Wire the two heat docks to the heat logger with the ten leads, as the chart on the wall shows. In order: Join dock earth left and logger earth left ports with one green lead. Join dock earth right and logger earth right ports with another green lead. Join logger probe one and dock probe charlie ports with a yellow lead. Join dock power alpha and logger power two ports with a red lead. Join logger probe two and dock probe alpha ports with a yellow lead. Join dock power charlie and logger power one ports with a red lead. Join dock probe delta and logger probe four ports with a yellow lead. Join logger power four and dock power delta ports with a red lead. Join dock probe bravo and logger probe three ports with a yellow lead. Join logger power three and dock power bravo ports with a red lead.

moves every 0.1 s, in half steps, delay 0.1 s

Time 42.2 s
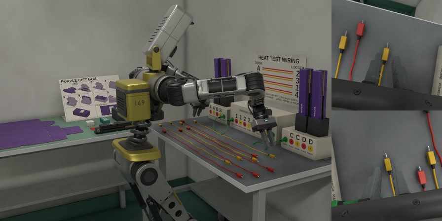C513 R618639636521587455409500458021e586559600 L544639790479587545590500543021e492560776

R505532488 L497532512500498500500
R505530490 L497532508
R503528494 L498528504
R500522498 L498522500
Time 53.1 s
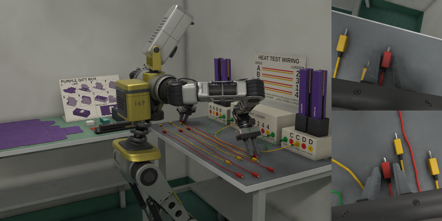C513 R599649636521587455410500457024e586565598 L524649795478587545590500544024e473567781

hold
R500500500500500500476 L500500500500500500476
hold
hold
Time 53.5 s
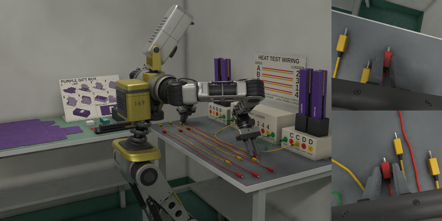C513 R599649636522587455410500457013e586565598 L524649795478587545590500544013e474567781

hold
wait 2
R500476520500492500500 L508476503500510500500
R500452540500482500500 L516454505500520500500
R501446556500472498500 L524448506500528500500
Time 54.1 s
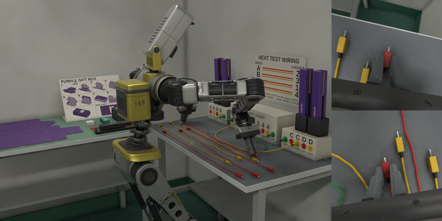C513 R599645639524587456412501453013e586565599 L525645795480587546592500540013e473566781

R500454566500466498500 L527452509500532500500
R501460572502464498500 L531458511500536500500
R501466572502464498500e498478542 L531466511500536500500
R499472574502464498500e496478546 L529472509500536500500
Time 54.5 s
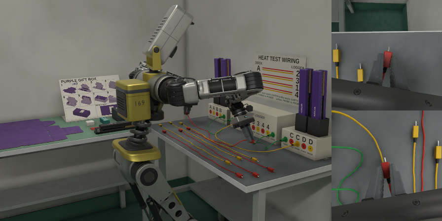C513 R599635653535586464426502433013e586559606 L531635797492587549599500516013e469563782

R499476574502464498500 L529476509502536500500
R499478572502464500500 L529480509500536500500
R499480572502464500500 L529480509500536500500
R497484574502464498500 L527482509500536500500
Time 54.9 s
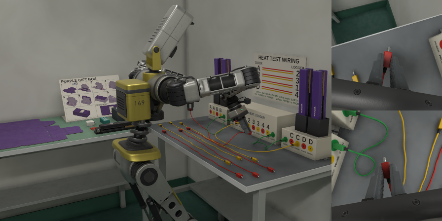C513 R599630669544587476447503415013e585555616 L538630799506587550599500488013e467561782

R495486574502464498500 L525486508500536500500
R495488574504464498500 L525488508500536500500
R495488572504464498500 L525490508500536500500
R493492572502464500500 L526492506500536500500
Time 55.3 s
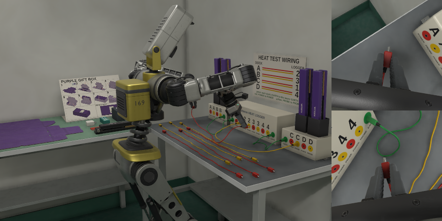C513 R598627686550586491472506404013e584554624 L543627801519587546592501462013e464561782

R493496574502464500500 L524494506500536498500
R491498573504464500500 L524498506500536498500
R491500572504464500500 L524500506500536500500e494496499
R491506572502464500500 L524504506500536500500e498496500
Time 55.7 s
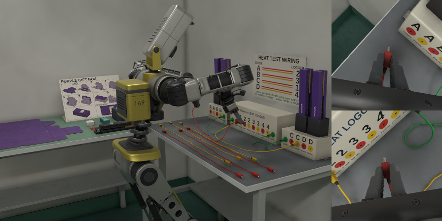C513 R597626702550586506500507400013e582555631 L549626802531586539578500438013e461562782

R491510572502464500500 L524508506500536500500e502502500
R494514570504464500500 L521516508500536500500e506504501
R498520566504466500500 L526522506500536500500
R506532561502468500500 L531532509500532500500
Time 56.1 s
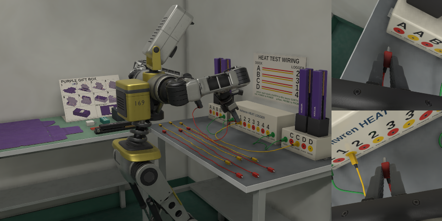C513 R595629719546586522529509405013e579559639 L555629804542586528556500417013e463562782

R517540552502472500500 L537540515500528500500
R529538537502482500500 L539538518500518500500
R532530523502492500500 L535530515502508500500
R521518510 L521516508
